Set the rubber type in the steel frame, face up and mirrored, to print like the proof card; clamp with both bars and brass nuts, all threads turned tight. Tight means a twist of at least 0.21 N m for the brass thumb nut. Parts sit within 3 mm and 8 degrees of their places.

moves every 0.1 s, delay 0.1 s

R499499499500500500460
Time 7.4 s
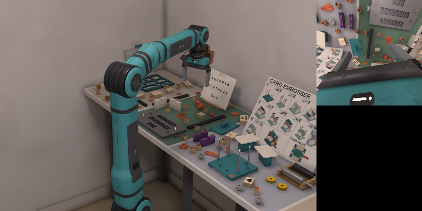C524 R545709793500600500417500555110

R490503502500500500460
R475509506500500500460
R456518512500500500460
R440525517500500500465
R431529520
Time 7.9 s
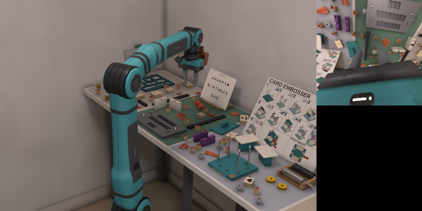C524 R537713796500600500417500555032

R427531521
R434527518
R447521514
R465514509
R481507505
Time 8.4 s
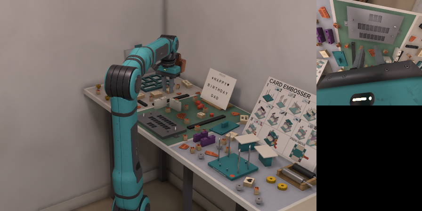C524 R511724803501600499417501555028

hold
hold
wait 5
R500498498
hold
hold
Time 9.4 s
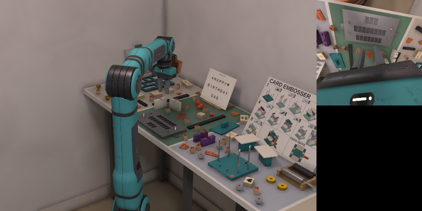C524 R508725804500600500417500555028

hold
R502500499500498500500
R512509500500491500500
R526520501500481500500
R541531503500466500500
R551539503501454500500
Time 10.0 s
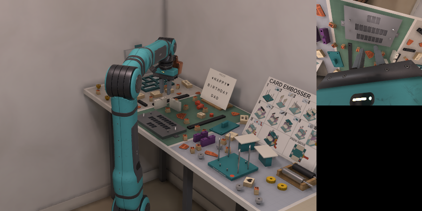C524 R511728804500600500412500548028

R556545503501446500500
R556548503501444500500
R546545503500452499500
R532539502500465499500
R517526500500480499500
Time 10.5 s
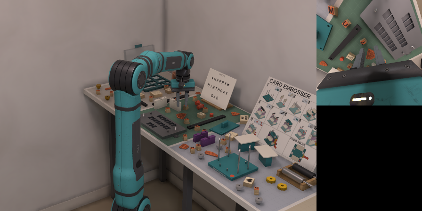C524 R532745806499600500402499482028

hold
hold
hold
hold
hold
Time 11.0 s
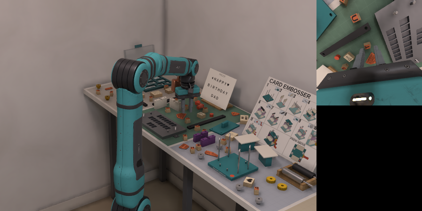C524 R536752807500600500406500465028

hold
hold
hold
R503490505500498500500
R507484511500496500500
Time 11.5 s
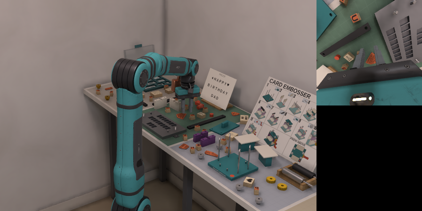C524 R536752807500600500406500465028

R514486521500493500500
R519495527500492500500
R517506524500493500500
R512512516501495500500
R505510507501497500500
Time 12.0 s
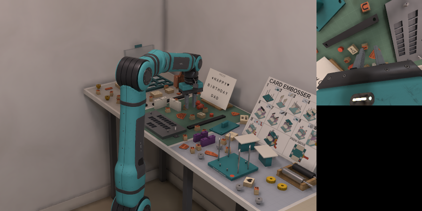C524 R542749815500600500409500458028

R502505502
hold
hold
hold
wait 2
R502508504500501500500
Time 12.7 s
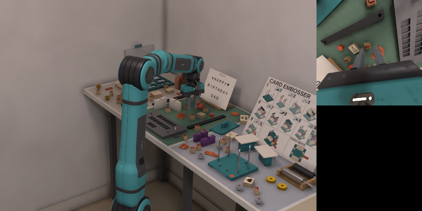C524 R543752817500600500410500455028

R504517509
R504526509
R503527505500501500500
R501524501
R500519499
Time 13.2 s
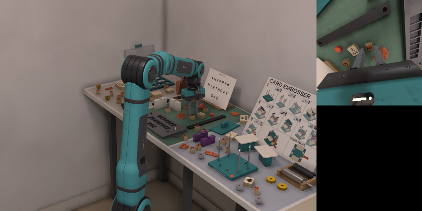C524 R544760819500600500410500457028

R500512499
hold
hold
hold
hold
R499499499500500500473
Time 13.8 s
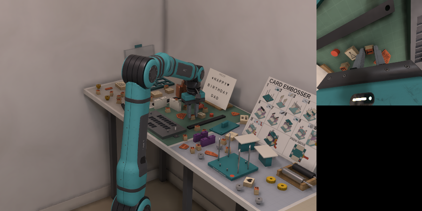C524 R544764819500600500410500457028

hold
hold
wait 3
R500482499
R498465498
R488447493500499500500
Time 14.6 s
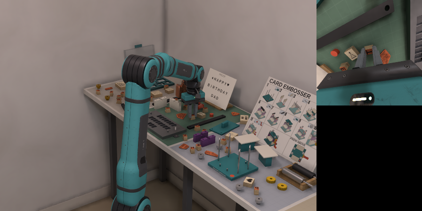C524 R544764819500600500410500457019

R475442487500497500500
R456454477500495500500
R441471470500493500500
R430487464500492500500
R427497463500491500500
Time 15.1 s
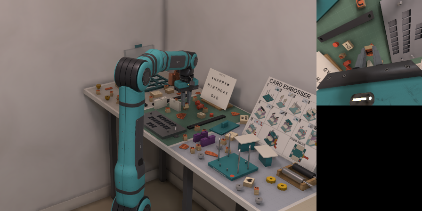C524 R533745813500600500412500453019

R431509464500492501500
R439522468500493501500
R456530477500495501500
R474532486
R488523493
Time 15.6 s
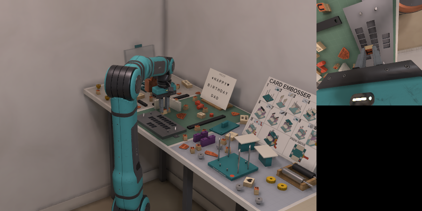C524 R507750800501600500417501444019

hold
hold
R500500499
hold
hold
hold
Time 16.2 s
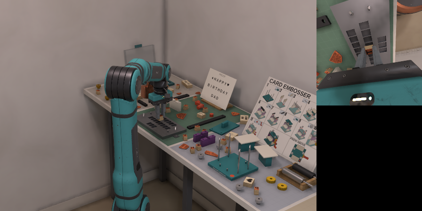C524 R504756799500600500418500443019

R500506499
R499513500
R499517500
R499515500
R500512499
R500510499
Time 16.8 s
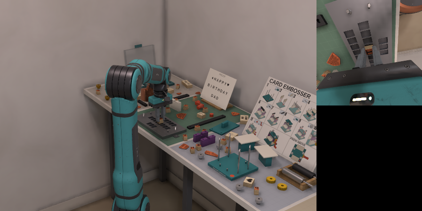C524 R504760799500600500418500443019

R500508499
hold
hold
hold
R500500499500500500510
R500500499500500500508
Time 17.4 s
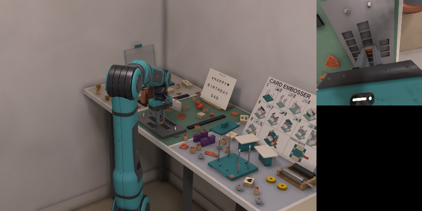C524 R504763799500600500418500443019

hold
hold
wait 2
R500481501
R501465506500501500500
R505454523500504500500
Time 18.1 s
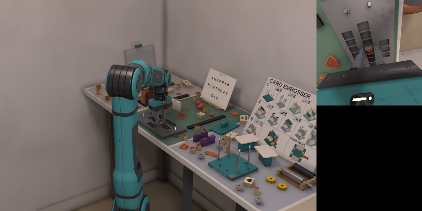C524 R504762799500600500418500443027

R510456543500508500500
R515470563500511500500
R517484574500514500500
R518495579500514500500
R517502576500514500500
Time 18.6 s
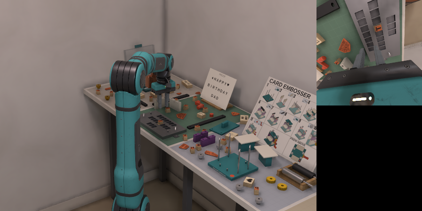C524 R508748816500600500412500452027

R514510561500510500500
R509515542501507500500
R505513522
hold
hold
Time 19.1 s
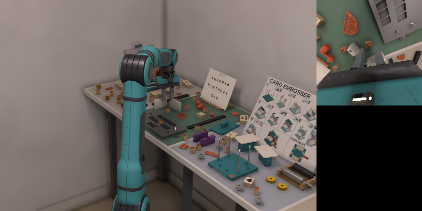C524 R513752839500600500407500464027

hold
hold
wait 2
R500510499500501500500
R501520498
R501527498500502500500
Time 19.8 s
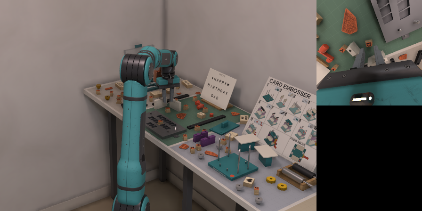C524 R513754840500600500406500465027

R501526499
R500522499
R500518499
hold
R500504499
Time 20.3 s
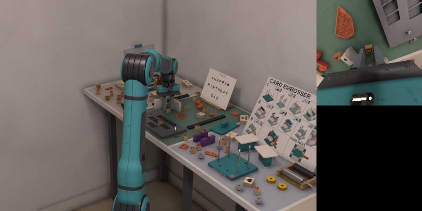C524 R514764840500600500406500467027

hold
hold
hold
R500499499500500500473
hold
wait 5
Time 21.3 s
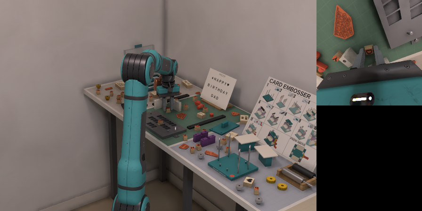C524 R514765840500600500406500467020

hold
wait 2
R500485499
R500470497500499500500
R497452491500498500500
R492444482500496500500
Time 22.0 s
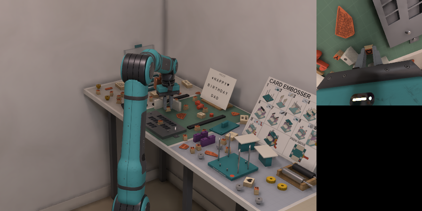C524 R514761840500600500406500466019

R484452466500493500500
R477466451500489500500
R472483440500486500500
R470495435500485500500
R472511440500486500500
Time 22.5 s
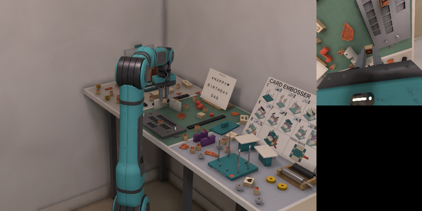C524 R507745826500600500410500456019

R476524449500488500500
R484530465
R491528480499496501500
R496519491
hold
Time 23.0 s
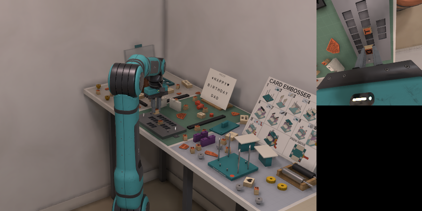C524 R499753808500600501418501443019

hold
hold
hold
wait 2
R500506499
R500513499
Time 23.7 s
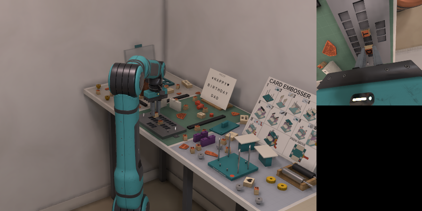C524 R498756807500600500418500443019

R500516499
R500514499
R500512498
R500510499
R500507499
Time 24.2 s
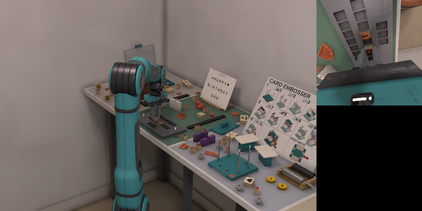C524 R498762807500600500418500443019

hold
hold
hold
R500499499500499500510
R500499499500499500508
hold
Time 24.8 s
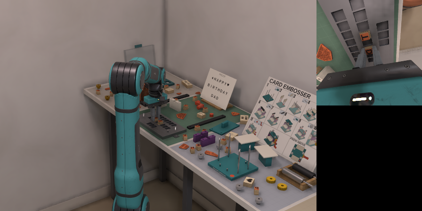C524 R498763807500600500418500443025

hold
R500499499
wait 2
R501482500
R505465504
R517454517501497500500
